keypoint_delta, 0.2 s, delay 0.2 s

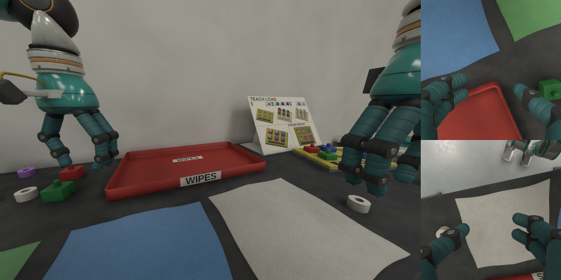R 225 90 162, -2 100 1, -97 -2 -23, 56, tips 0 -37 145, 12 36 147, -12 35 147. L -238 105 245, 1 100 -1, -100 1 9, 59, tips 0 39 145, 12 -38 146, -12 -38 147. Base. Head 5 15. Camera 235, 0 26 97, 100 0 0

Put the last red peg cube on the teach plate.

R500500500504501501496500499t500500500i500500500m500500500 L436508546495501491504501515t500500500i500500500m500500500 B500500500
